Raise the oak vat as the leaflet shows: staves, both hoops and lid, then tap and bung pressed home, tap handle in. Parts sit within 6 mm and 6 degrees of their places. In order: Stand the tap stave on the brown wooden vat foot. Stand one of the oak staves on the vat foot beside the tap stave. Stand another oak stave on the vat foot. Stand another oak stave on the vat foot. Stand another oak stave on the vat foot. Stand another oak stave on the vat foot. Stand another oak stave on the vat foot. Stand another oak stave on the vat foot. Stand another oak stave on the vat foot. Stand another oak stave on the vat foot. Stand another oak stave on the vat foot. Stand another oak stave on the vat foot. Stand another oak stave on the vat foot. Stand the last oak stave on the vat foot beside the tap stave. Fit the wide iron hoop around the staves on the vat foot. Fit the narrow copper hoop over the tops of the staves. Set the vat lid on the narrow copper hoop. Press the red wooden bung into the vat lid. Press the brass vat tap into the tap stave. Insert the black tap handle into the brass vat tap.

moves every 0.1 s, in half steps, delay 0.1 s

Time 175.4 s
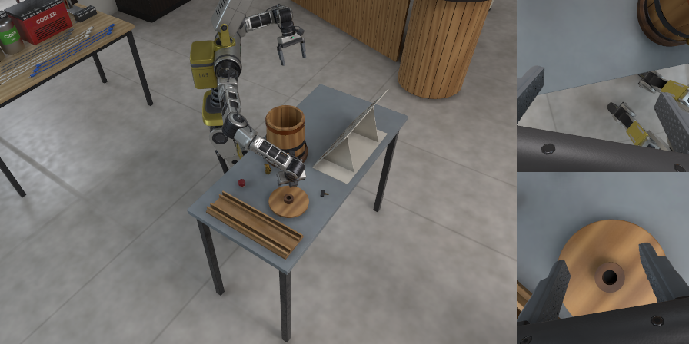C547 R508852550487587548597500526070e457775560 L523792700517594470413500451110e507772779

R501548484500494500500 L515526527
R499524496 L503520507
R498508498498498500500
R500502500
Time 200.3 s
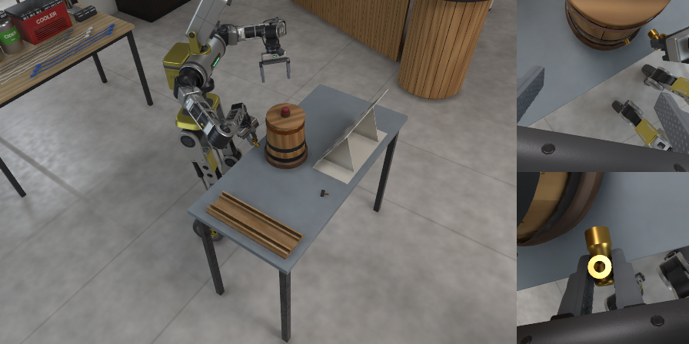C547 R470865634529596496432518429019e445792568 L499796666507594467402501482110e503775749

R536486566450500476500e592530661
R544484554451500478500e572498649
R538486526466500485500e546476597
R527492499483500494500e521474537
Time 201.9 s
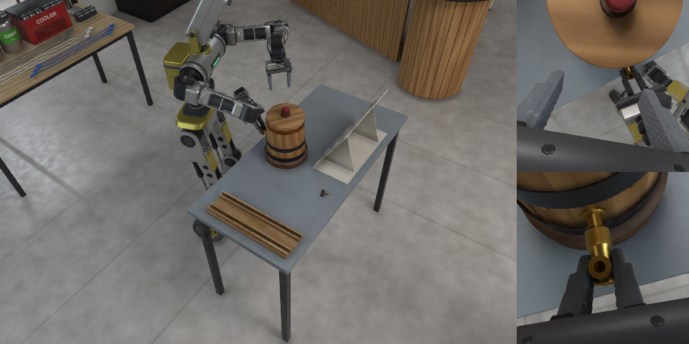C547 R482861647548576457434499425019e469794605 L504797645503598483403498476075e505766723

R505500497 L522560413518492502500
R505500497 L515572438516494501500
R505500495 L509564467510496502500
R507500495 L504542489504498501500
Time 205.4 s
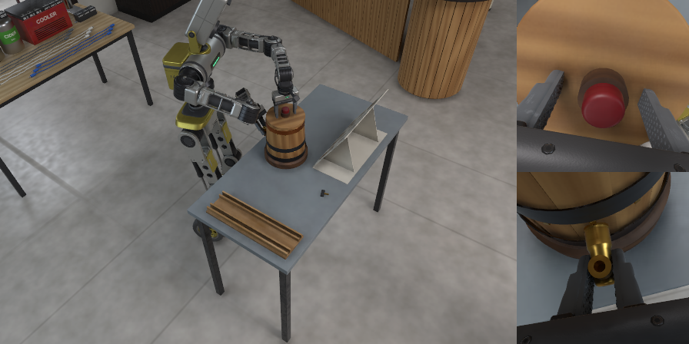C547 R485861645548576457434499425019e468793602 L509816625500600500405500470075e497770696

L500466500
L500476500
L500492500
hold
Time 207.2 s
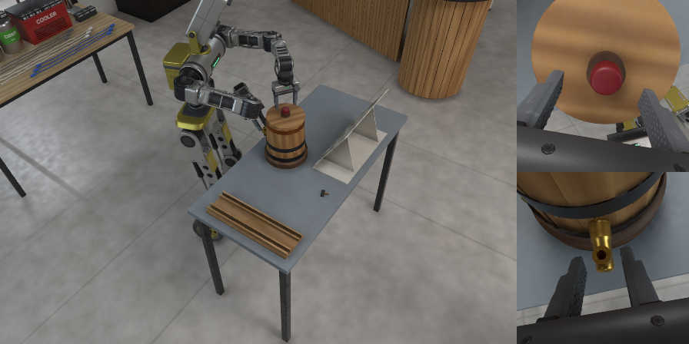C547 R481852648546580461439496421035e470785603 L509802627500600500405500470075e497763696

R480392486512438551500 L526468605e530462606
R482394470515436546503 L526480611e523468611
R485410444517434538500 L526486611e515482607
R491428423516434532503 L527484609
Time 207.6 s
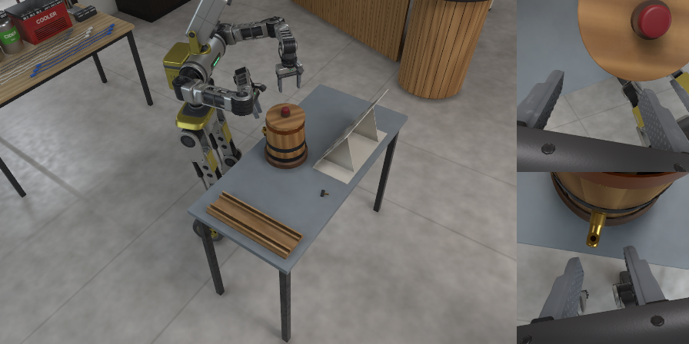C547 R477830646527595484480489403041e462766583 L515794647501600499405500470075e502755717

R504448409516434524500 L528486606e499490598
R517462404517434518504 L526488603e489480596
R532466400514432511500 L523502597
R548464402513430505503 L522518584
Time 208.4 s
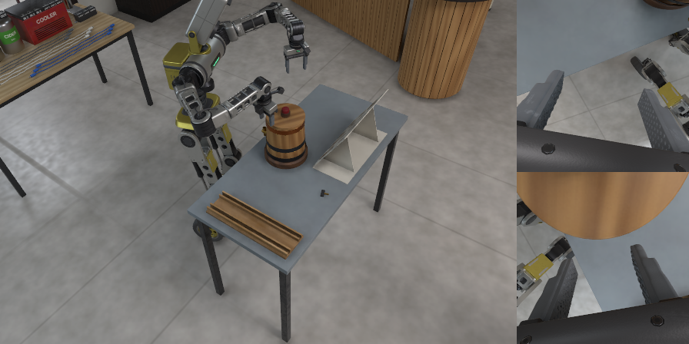C547 R492810604506598518578507437054e429767555 L524796682500600499405500470075e501755750

R587542422487428473500
R582562427482428468500
R575578433476428467500 L500500500
R568586438468428465500
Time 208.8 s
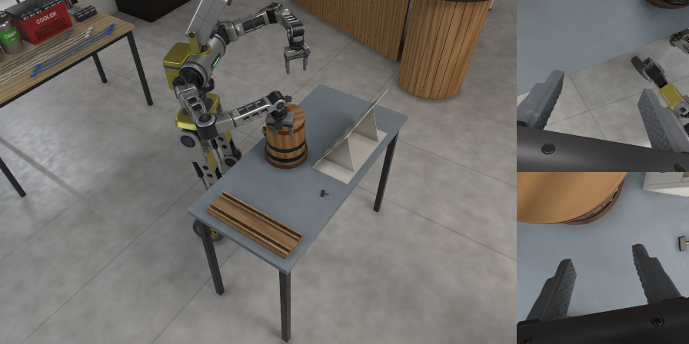C547 R510820587516597515598486485057e432773557 L524797682500600500405500470075e501755750

R564590444461430461500
R560592447457432461503
R557594450451432461500e496530501
R557592452444434462500e499530504
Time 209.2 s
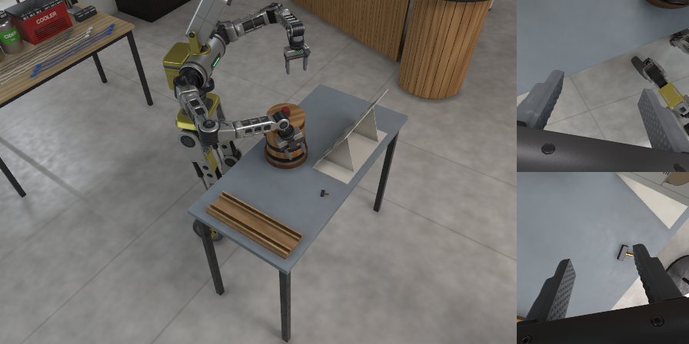C547 R523839574537593501584465541060e432780557 L524797682500600500405500470075e501756750

R554590456438436465500e504538509
R553588460435440467500
R552580466437446469500
R546570475440454474500
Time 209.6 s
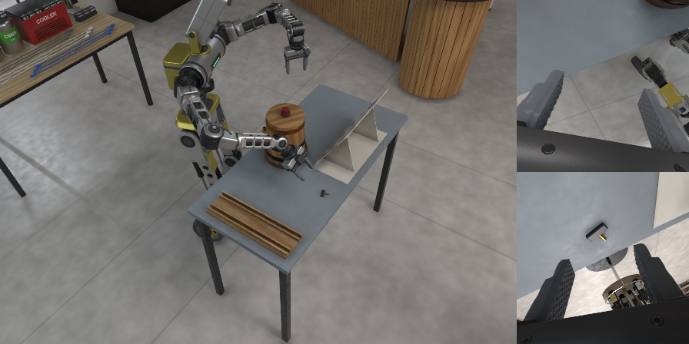C547 R534858563562577485548479585060e435790560 L524797682500600500405500470075e501756750

R535552487457466481500
R525534499476482489500
R516516503489492494500
hold
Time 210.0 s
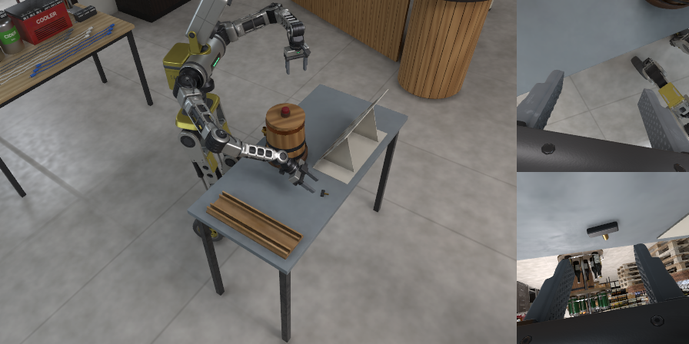C547 R541868560573565479528500596060e438797565 L524797682500600500405500470075e501756750

hold
hold
hold
R517518495500502502496
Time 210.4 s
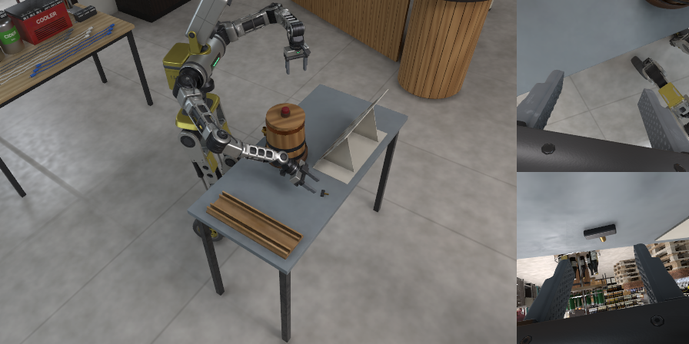C547 R541868560574564479528500596060e438798565 L524797682500600500405500470075e501756750

R532536492500502502494
R536540493
R530536492500500500496
R519522496
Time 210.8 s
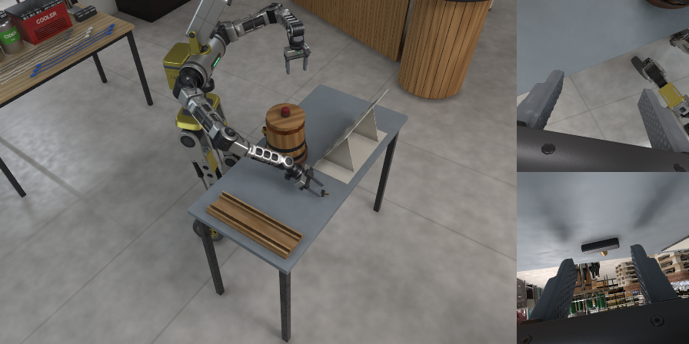C547 R547875558573565478528500596050e444801571 L524797682500600500405500470075e501756750

R511508498
hold
hold
hold
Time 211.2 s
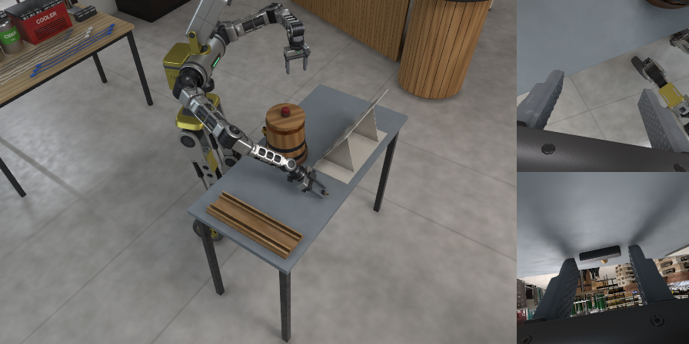C547 R549877558573564478528500596050e449802576 L524797682500600500405500470075e501756750

R500500500500500500460
R500502500500500500460
R500502500500500500461
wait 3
R498490500
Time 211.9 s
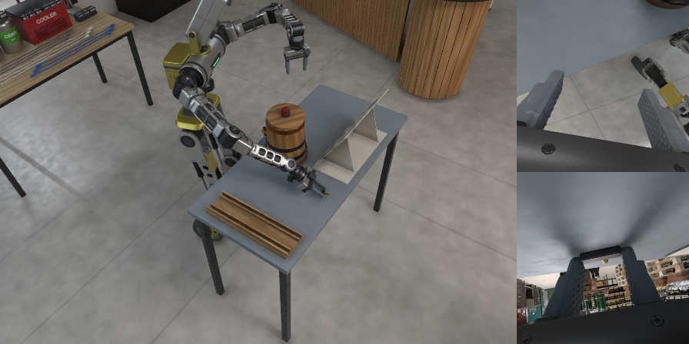C547 R549877558573564478528500596037e449802576 L524797682500600500405500470075e501756750

R498476500502502500500
R500450500513510498500
R498428502526520501500
R493406505540532502500
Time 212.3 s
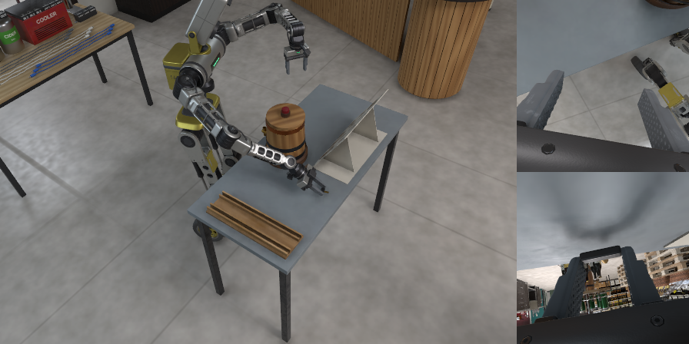C547 R549870558572565478533494594037e446796570 L524797682500600500405500470075e501756750

R488394510550540504500
R480390518554546505500
R474392529552548504500
R465398542550550504500
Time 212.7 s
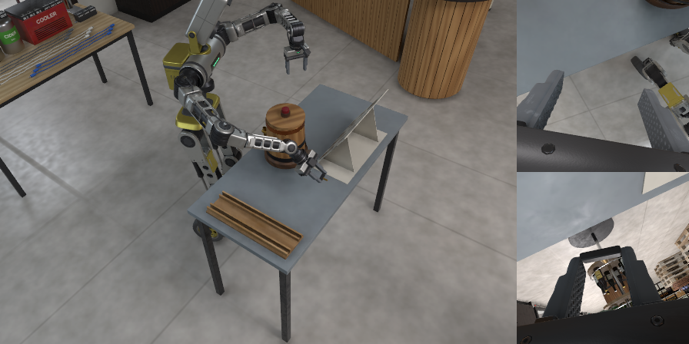C547 R546850560566573482556468576037e442786564 L524797682500600500405500470075e501756750

R457406552550550504500
R448418565548552506500
R440428574544554505500
R435438579542556504500e480474488
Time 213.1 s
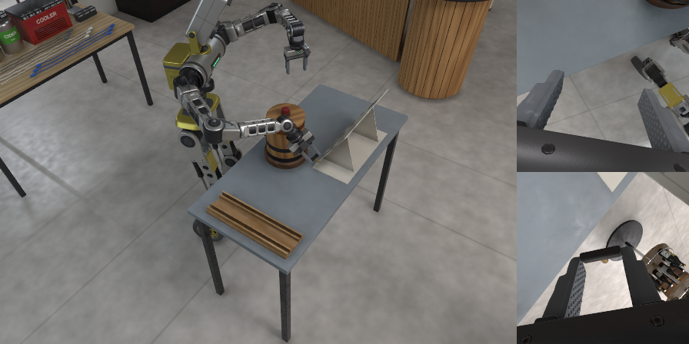C547 R537830571558580487579449535037e436778559 L524797682500600500405500470075e501756750

R433444580540556504500e486474491
R433444580538556504500
R431444580536558503500
R431442578533558500500
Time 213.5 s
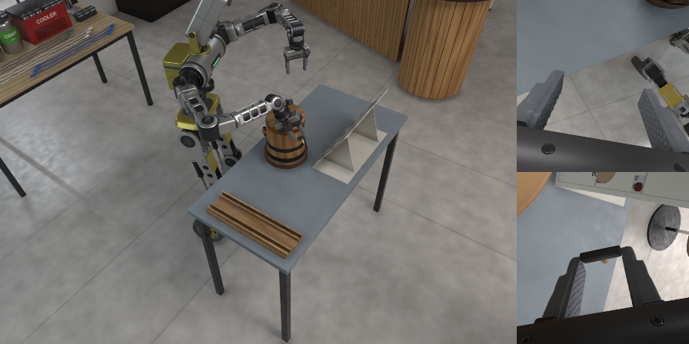C547 R521815590551585489583448479037e433772557 L524797682500600500405500470075e501756750

R431442578531558500500
R431442580529560500500
R428446581527560497500
R428456583524560495500
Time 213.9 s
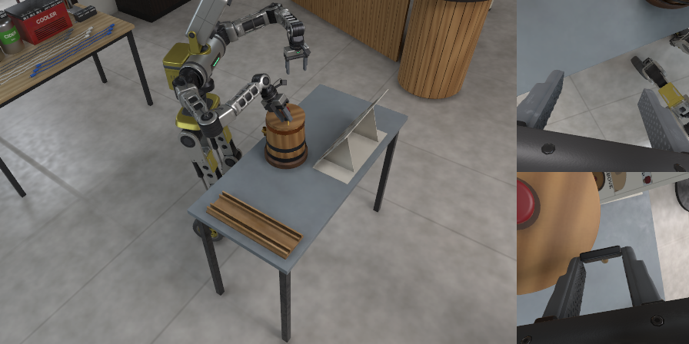C547 R506803607547587487563457436037e437767559 L524797682500600500405500470075e501756750

R427468587522560492500e553468539
R430492592520560490500e559452551
R437518591519560487500e561434563
R448552583519562486500e564442576
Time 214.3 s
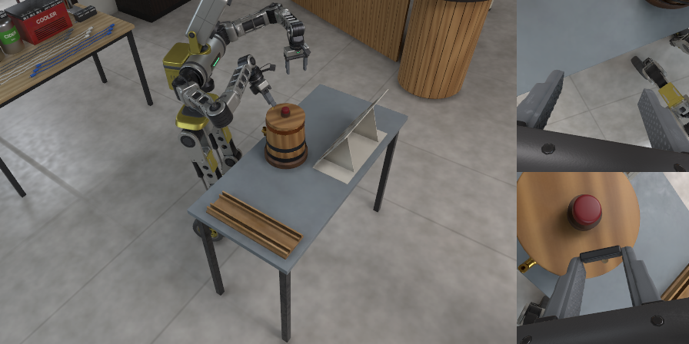C547 R491798626546586480525466410037e449757570 L524797682500600500405500470075e501755750

R461578572518560483500e568466587
R472596560518560481500e570498596
R480602551517558479500e567512601
R487606542517558475500e559528602
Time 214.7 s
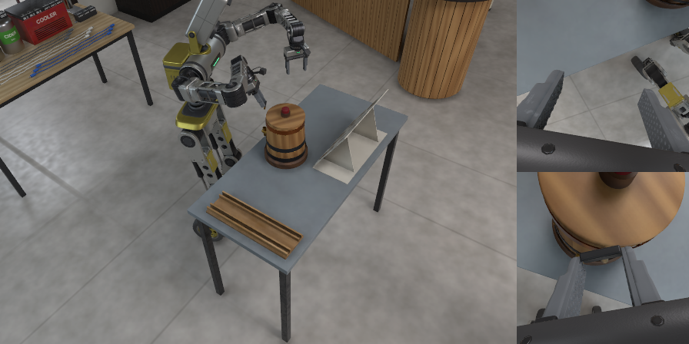C547 R483816640546583470479477405037e464754590 L524797682500600500405500470075e501755750

R491608535516556473500e551542602
R495600524515552475500e537560579
R497586516513542476500e525566560
R498560508509526486500e511552535
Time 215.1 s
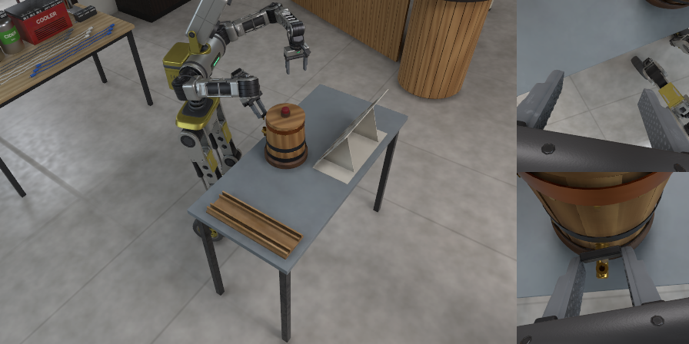C547 R482836647548578460445492417037e471762605 L524797683500600500405500470075e501755750

R499534504504512493500e505530517
R500516500e501514504
Re500504498
hold
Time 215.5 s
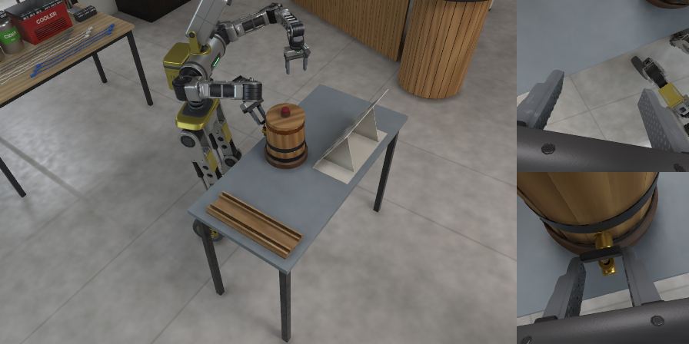C547 R482845648548576457434499425037e473770610 L524797682500600500405500470075e501755750

hold
R500506500
R500510500
R500512500
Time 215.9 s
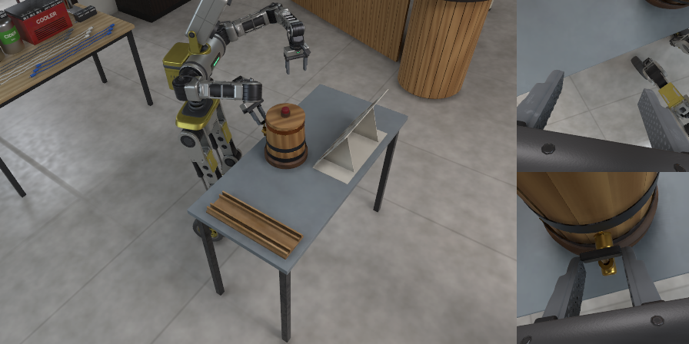C547 R482846648548576457434499425037e473771610 L524797682500600500405500470075e501755750

R500510500
R500508500
R500508500
R500508500
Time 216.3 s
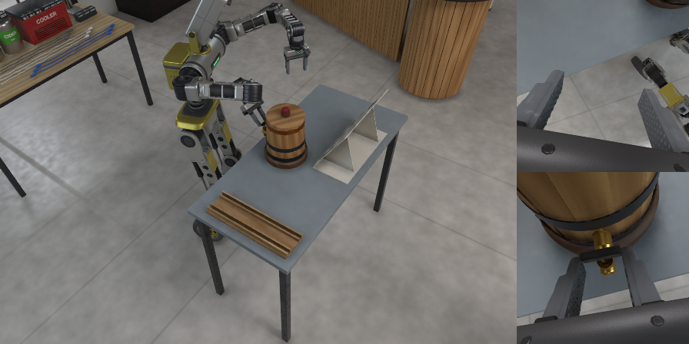C547 R482847648548576457434499425037e473772610 L524797682500600500405500470075e501755750

R500508502
R500506500
hold
hold
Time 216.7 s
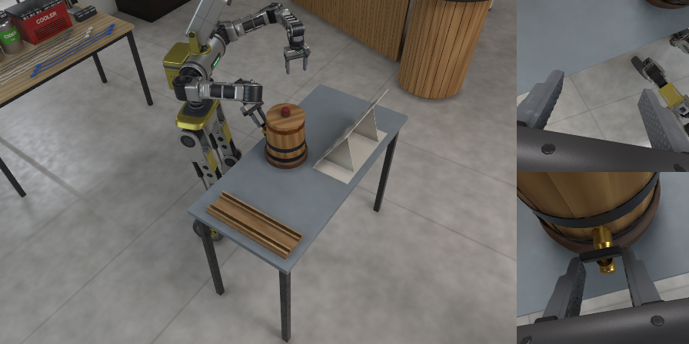C547 R482849648548576457434499425037e473773610 L524797682500600500405500470075e501755750

hold
R500504500
R500510500
R500510502
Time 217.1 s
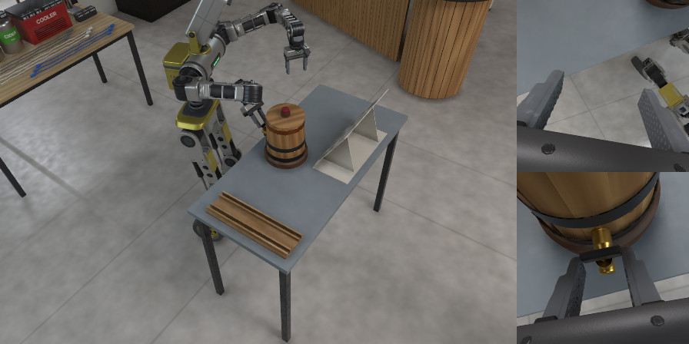C547 R482850647548576457434499425037e473774610 L524797682500600500405500470075e501755750

R500508502
R498502500
R498498500500500500510
R500498498500500500504
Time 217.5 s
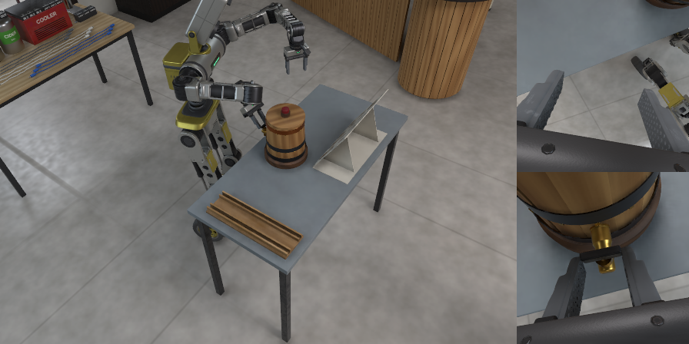C547 R482851648549576457434499425038e473774611 L524797682500600500405500470075e501755750

R500500500500500500505
hold
hold
hold
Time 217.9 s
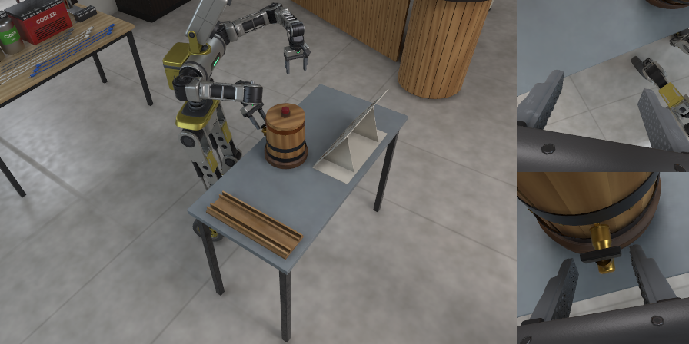C547 R482851648548576457434499425052e473774611 L524797682500600500405500470075e501755750

R500498500
R495490505
R489478512500498500506
R485456532502490500500
R492436547502478500518
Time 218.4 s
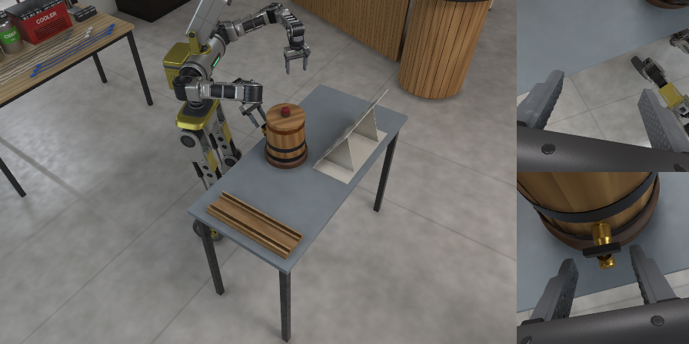C547 R480847650549576458435499424052e473774611 L524797682500600500405500470075e501755750

R520432561500464502500
R548442567498456500500
R543472549500464500500
R525500527500478498500
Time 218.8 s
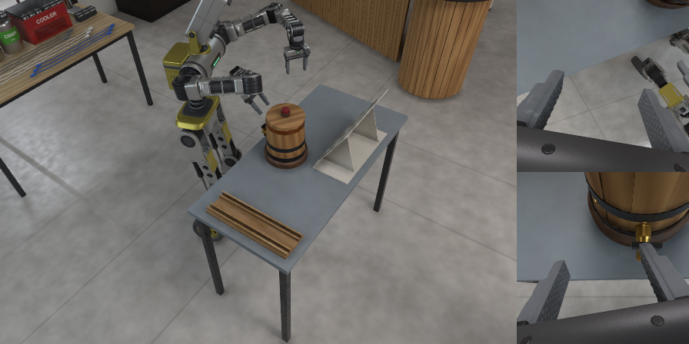C547 R486834663558577473460499408070e473763615 L524797683500600500405500470075e501755750

R510510510500490498500
hold
hold
hold
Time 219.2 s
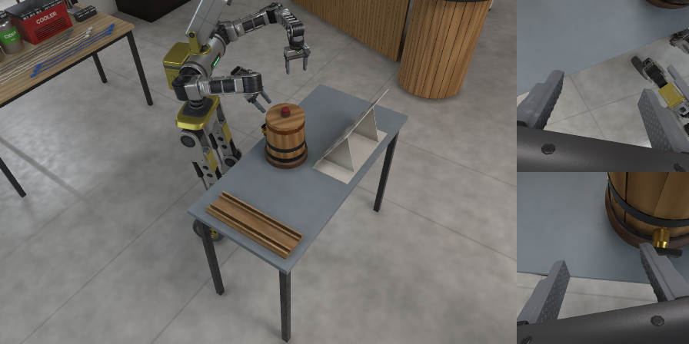C547 R488836665560576476464499407070e474764615 L524797682500600500405500470075e501755750

hold
hold
hold
hold
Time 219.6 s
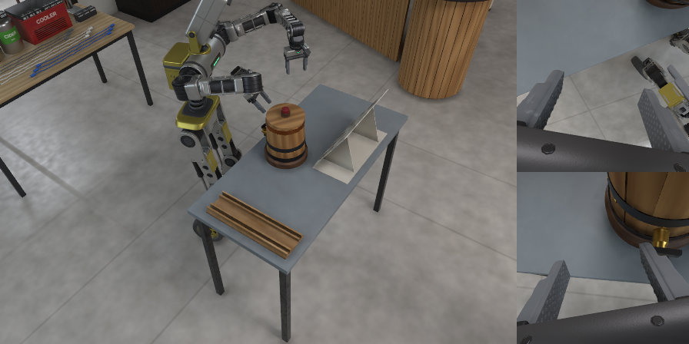C547 R488836665560576476464499407070e474764615 L524797682500600500405500470075e501755750

hold
hold
hold
hold
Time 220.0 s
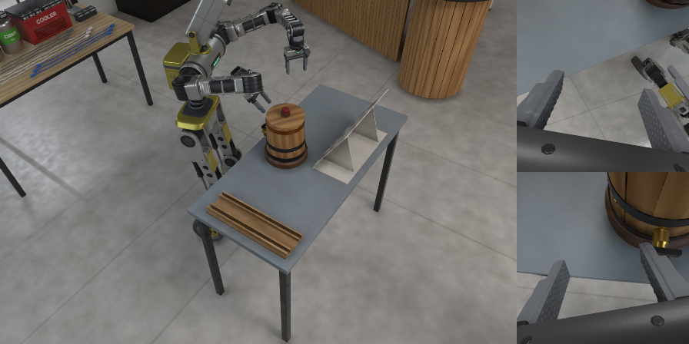C547 R487836665560576476464499407070e474764615 L524797682500600500405500470075e501755750

done
